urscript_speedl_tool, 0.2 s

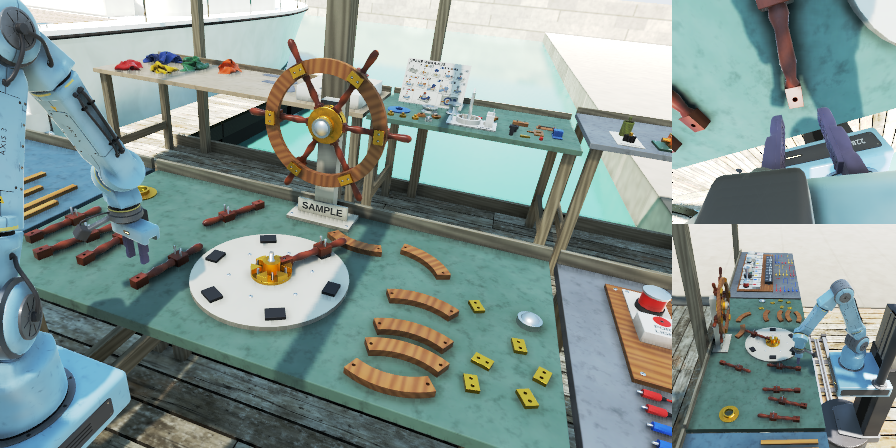R -411 571 851, 1 100 0, 86 -1 -50, 34. Base. Camera 651, 4 48 88, 100 -8 0

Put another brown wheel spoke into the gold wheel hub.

speedl(in_tool([-0.001, 0.000, 0.007, 0.00, 0.00, 0.00]), a=5)
rq_move(135)
set_base([0.000, 0.000, 0.00])
